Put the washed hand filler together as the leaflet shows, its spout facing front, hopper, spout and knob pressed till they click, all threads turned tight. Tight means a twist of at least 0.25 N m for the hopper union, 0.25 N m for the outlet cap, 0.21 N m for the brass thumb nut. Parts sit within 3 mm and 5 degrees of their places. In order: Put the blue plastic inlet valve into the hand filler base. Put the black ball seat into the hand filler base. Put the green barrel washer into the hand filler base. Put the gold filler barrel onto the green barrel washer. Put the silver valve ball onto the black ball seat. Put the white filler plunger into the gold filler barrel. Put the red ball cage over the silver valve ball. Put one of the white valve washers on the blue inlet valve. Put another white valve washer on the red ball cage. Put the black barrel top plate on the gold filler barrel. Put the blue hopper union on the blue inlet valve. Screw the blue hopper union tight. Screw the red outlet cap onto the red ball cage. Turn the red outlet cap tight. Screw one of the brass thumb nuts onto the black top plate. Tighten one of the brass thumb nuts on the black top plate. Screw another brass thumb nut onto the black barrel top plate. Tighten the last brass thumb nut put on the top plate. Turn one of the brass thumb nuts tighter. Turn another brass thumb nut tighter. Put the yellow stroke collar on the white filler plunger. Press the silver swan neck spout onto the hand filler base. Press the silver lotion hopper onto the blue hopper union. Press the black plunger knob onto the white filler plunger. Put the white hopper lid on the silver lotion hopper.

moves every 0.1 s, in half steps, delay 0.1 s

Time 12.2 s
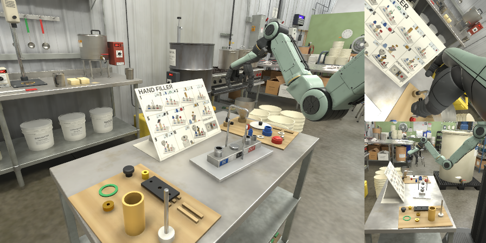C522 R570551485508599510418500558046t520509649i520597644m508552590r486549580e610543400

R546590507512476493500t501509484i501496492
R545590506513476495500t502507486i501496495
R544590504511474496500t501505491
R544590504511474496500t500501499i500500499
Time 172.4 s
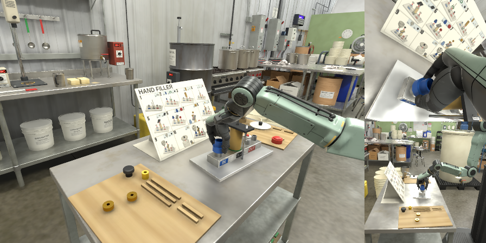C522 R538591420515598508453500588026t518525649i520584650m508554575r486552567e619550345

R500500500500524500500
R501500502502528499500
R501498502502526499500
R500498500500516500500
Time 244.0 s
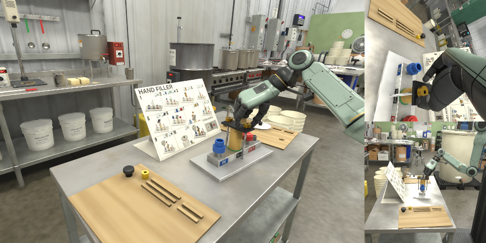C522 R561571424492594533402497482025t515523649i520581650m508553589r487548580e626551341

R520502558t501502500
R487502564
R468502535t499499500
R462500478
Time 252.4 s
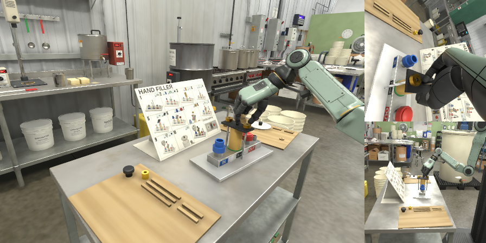C522 R563570433490594533402496482017t520531649i521581650m508553589r487548580e624550350

hold
R484502472
R474502444499500498500
R496502435
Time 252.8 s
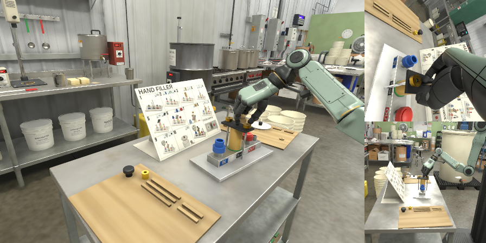C522 R562570431490594533402496482017t520531648i520581650m508553589r487548580e624551348

R524500446
R536498490t506510500
R533500541t502504500
R506502564t500501500
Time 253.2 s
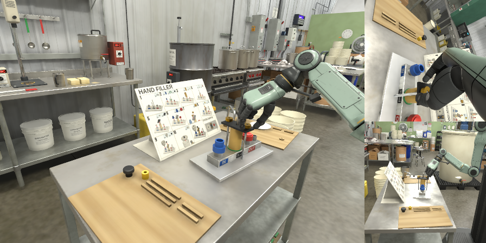C522 R565570422491594533402497482017t519531649i520581650m508553589r487548580e627551340

R477502560
R480502514i500493499
R496502465t500499500i500499500
R502500460
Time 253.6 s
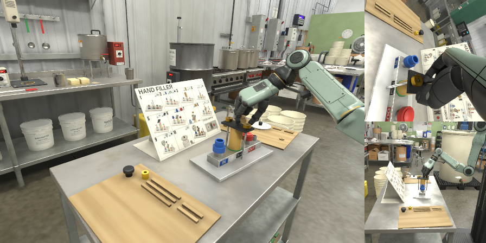C522 R563571431491594532402497482016t520532649i520581650m508553589r487548580e624551348

hold
hold
R499502505
R499498503i500501500
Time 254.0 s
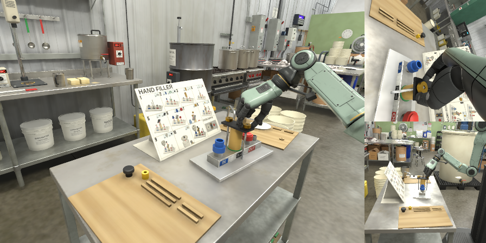C522 R564571426491594533402497482018t519530649i520581650m508553589r487548580e625551344

R500486500t500498500i499502500
R500468500500498500500
R496450505500496500500
R491440512500494500500
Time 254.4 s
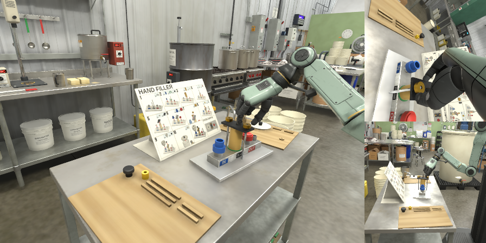C522 R564567426491594533402497481019t519529649i520583651m508553589r487548580e625551346

R482438525500488500500
R471440538500480500500
R465460546498472501500
R464490549498470501500
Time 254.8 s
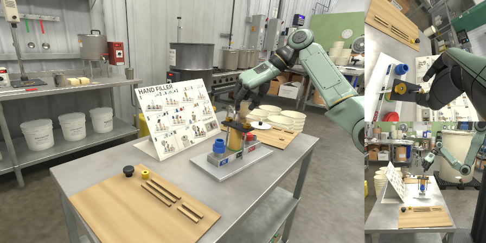C522 R561555430488594533403497474020t519529649i520583651m508553589r487548580e619549360

R469530546500474500500
R473558537500478500500
R482566525500484500500
R490560515501490502500
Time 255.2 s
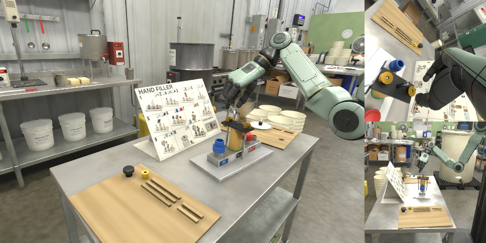C522 R552559441482594528412497453020t519529649i520583651m508553589r487548580e614545373

R495548508
R499536503
R502520499
hold
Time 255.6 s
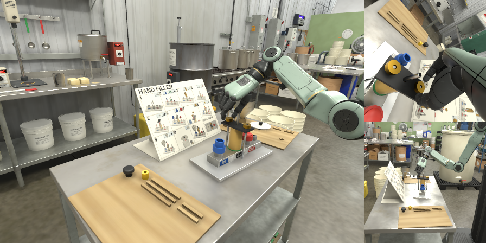C522 R550570443480594527414496449020t519529649i520583651m508553589r487548580e615545372

hold
R500500500
hold
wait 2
R501498497
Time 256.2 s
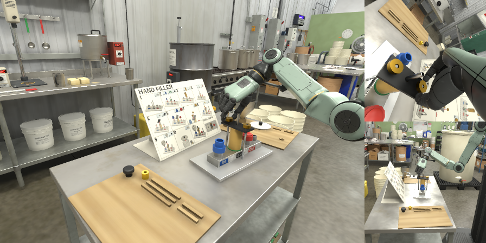C522 R551570443480594528414496449020t519529649i520583651m508553589r487548580e615545371

hold
hold
hold
R500500500499498498500t500502500i500498500
R501500495
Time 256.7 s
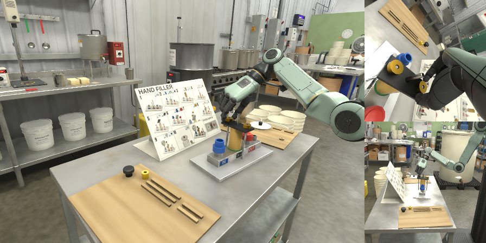C522 R551570443480594528414496449020t519529649i520583651m508553589r487548580e615545371

R508500474t500502500
R517500462
R519500500
R510500548500502500500
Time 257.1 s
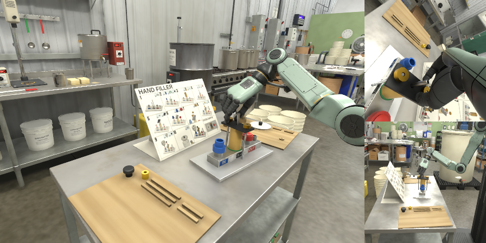C522 R553570438480594527414497449017t519531649i520581651m508553589r487548580e616547367

R482500560
R458502543i500496499
R465502495i501494498
R485498446i500498499
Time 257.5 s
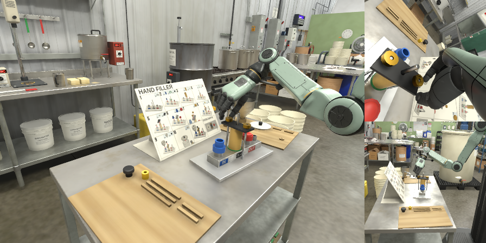C522 R548571448480594527414497449017t519531649i520582650m508553589r487548580e614544376

R515496435
R538498454t503507499i500501501
R535500505t505510499
R516500554t502504499
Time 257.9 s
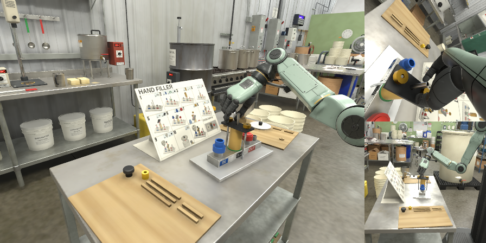C522 R553570437480594528414497449018t519530649i520581650m508553589r487548580e616547367

R484502563t500501500
R459502545t499499500i499496499
R464500494i499493498
R484498445i500498499
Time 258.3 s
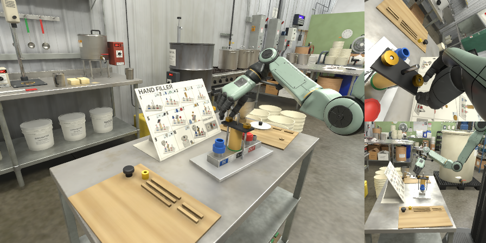C522 R548570448480594527414497449017t520532649i520582650m508553589r487548580e614544376

R518498436
R541498455t505504500i500501501
R537498504t509510499
R517500553500500500500t503504499
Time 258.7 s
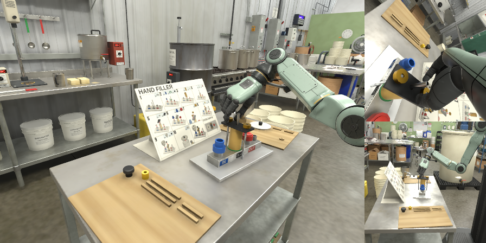C522 R553570438480594528414497449018t519530649i520581650m508553589r487548580e616547367

R483502561t500501500
R459502548500498500500t499499500i500496499
R473502521500486500500i500493498
R498500492502472499500i500498499
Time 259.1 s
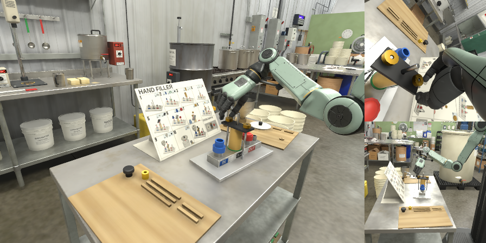C522 R549571448479594527415496447017t520532648i520582650m508553589r487548580e614543376

R509498480503464501500
R509500480500464500500i500501500
R510500485498464501500
R508502486497466499500
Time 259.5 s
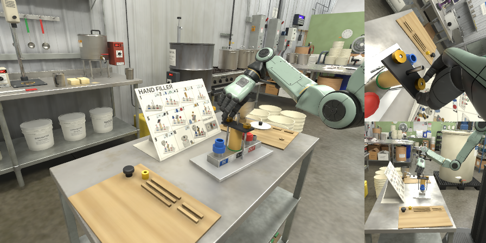C522 R550570444473594521432497427016t520531648i520581650m508553589r487548580e612541381

R504502491499480498500
hold
R501500497
Rt500500501
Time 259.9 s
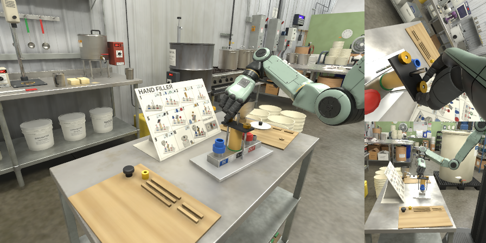C522 R551571443471594517442497419017t519531648i521581650m508553589r487548580e611540383

Rt500501501
Rt500504500i500497500
Rt500506500
Rt500506500
Rt501500500i500497501
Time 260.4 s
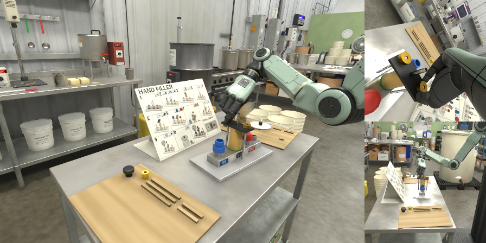C522 R551571443471594517442497419014t519533649i521579650m508553589r487548580e611540383

hold
Rt501508498i500497499
Rt502519495i502488496m500500497r500500497
Rt503529491i504479492m500499496r500500496
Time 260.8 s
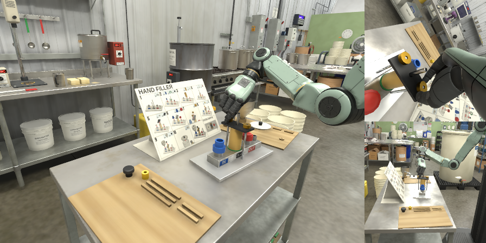C522 R551571443471594517442497419013t519533649i521577650m508553589r487548580e611540383

Rt503531490i504476491
R499500498i504475491m500500496r500500496
Rm500500496
Rm500500496r500500497
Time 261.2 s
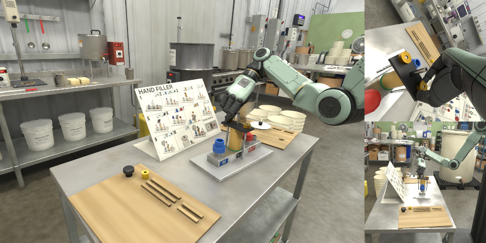C522 R551571443471594518441497419009t519536649i521576650m508552585r487548575e611540383

Rm500500496r500501497
hold
Rm500500496r500501497
hold
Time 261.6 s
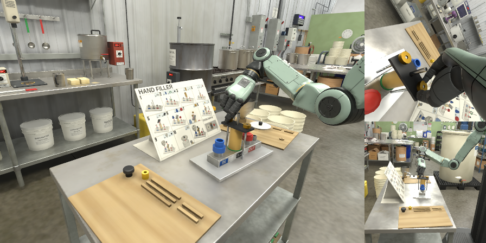C522 R551571443471594518441497419009t519536649i521576650m509552580r487549571e611540383

Rm500501497r500501497
hold
hold
R498500497500514500500m500501500r500502499
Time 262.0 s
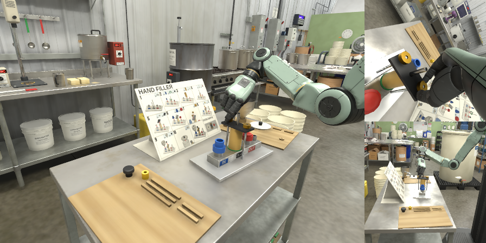C522 R551571443471594517441497419010t519536649i521576650m509553576r487550568e611540383

R498500497500530500500
R496500498500536500500
R496500498501536502500
R495500499501536502500t507529490
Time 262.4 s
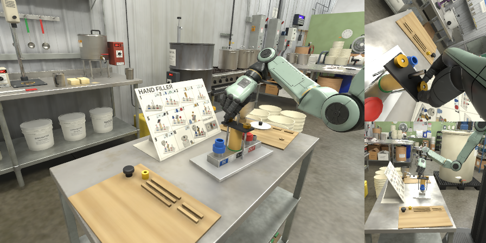C522 R551571443476594523426497433010t516536649i521576650m509554576r487552567e613542378

R495498499500534500500
R497498499502522499500
Rt508530490i503477491
R498498501501502502500
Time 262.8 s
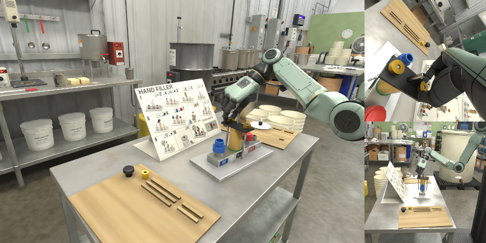C522 R551571442481594527414497449010t516536649i522576649m509554576r487552567e615545372

hold
R498498501t509530490
R498498501502504499500
R496500500502516499500
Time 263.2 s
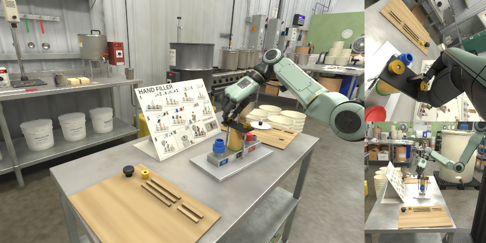C522 R551571442480594527414497449010t517536649i521576649m509554576r487552567e615545371

R496500500500530500500
R497500499500536500500
R496500500501538502500
R496500500501538502500
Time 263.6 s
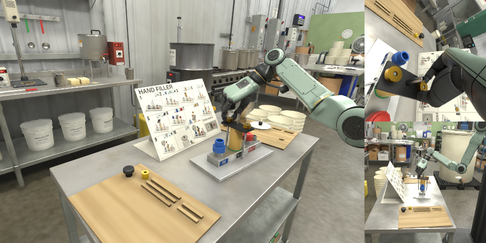C522 R551571442487594531405497469010t517535649i521575649m509554576r487552567e616547366

R496498500501534502500t510530489i504478492
R497498499501522502500
R498498501
hold
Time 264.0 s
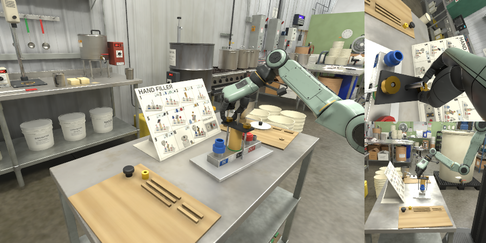C522 R551571442493594533401496488010t515535649i523575649m509554576r487552567e618549360

Rt513531489
R500498500502504499500
R498500501501516497500
R497498499500528500500
R497498499500522500500t515531489
